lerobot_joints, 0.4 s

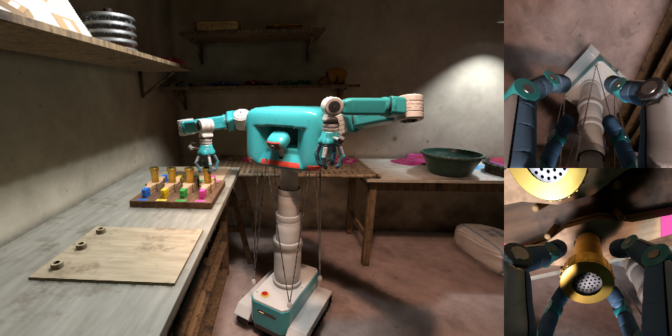R joints 56 67 -49 128 -94 96 101, 360 -267 140, 1 0 -100, -86 52 -1, 57, tips 0 -35 123, 35 0 123, 0 35 123, -35 0 123. L joints 78 90 -62 128 -73 91 55, 342 332 239, -1 0 -100, 100 -4 -1, 45, tips 0 29 124, 30 0 123, 0 -29 123, -30 0 123. Torso joints 473. Base. Camera 1372 678 499, -80 -54 -25, -56 83 -1
{"right_j1.pos": 56.5, "right_j2.pos": 67.4, "right_j3.pos": -49.5, "right_j4.pos": 127.8, "right_j5.pos": -94.1, "right_j6.pos": 96.2, "right_j7.pos": 100.9, "right_grip.pos": 45, "right_thumb_x.pos": 0.0, "right_thumb_y.pos": -34.9, "right_thumb_z.pos": 123.2, "right_index_x.pos": 35.1, "right_index_y.pos": 0.0, "right_index_z.pos": 122.8, "right_middle_x.pos": 0.0, "right_middle_y.pos": 35.1, "right_middle_z.pos": 123.0, "right_ring_x.pos": -35.2, "right_ring_y.pos": 0.0, "right_ring_z.pos": 123.0, "left_j1.pos": 78.3, "left_j2.pos": 89.7, "left_j3.pos": -61.5, "left_j4.pos": 127.7, "left_j5.pos": -72.5, "left_j6.pos": 91.3, "left_j7.pos": 54.7, "left_grip.pos": 36, "left_thumb_x.pos": 0.0, "left_thumb_y.pos": 29.4, "left_thumb_z.pos": 123.5, "left_index_x.pos": 30.1, "left_index_y.pos": 0.0, "left_index_z.pos": 123.3, "left_middle_x.pos": 0.0, "left_middle_y.pos": -29.1, "left_middle_z.pos": 122.8, "left_ring_x.pos": -30.0, "left_ring_y.pos": 0.0, "left_ring_z.pos": 123.1, "t1.pos": 472.8, "forward.pos": 0.0, "left.pos": 0.0, "turn_left.pos": 0.0}

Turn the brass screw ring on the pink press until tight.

{"right_j1.pos": 57.4, "right_j2.pos": 67.8, "right_j3.pos": -50.3, "right_j4.pos": 127.8, "right_j5.pos": -93.6, "right_j6.pos": 95.7, "right_j7.pos": 51.3, "right_grip.pos": 45, "right_thumb_x.pos": 0.0, "right_thumb_y.pos": -34.6, "right_thumb_z.pos": 123.4, "right_index_x.pos": 34.5, "right_index_y.pos": 0.0, "right_index_z.pos": 122.2, "right_middle_x.pos": 0.0, "right_middle_y.pos": 34.4, "right_middle_z.pos": 122.6, "right_ring_x.pos": -35.1, "right_ring_y.pos": 0.0, "right_ring_z.pos": 123.0, "left_j1.pos": 78.3, "left_j2.pos": 89.7, "left_j3.pos": -61.5, "left_j4.pos": 127.7, "left_j5.pos": -72.6, "left_j6.pos": 91.3, "left_j7.pos": 54.7, "left_grip.pos": 36, "left_thumb_x.pos": 0.0, "left_thumb_y.pos": 29.4, "left_thumb_z.pos": 123.6, "left_index_x.pos": 30.2, "left_index_y.pos": 0.0, "left_index_z.pos": 123.3, "left_middle_x.pos": 0.0, "left_middle_y.pos": -28.6, "left_middle_z.pos": 122.7, "left_ring_x.pos": -30.1, "left_ring_y.pos": 0.0, "left_ring_z.pos": 123.1, "t1.pos": 472.8, "forward.pos": -0.2, "left.pos": 0.0, "turn_left.pos": 0.0}
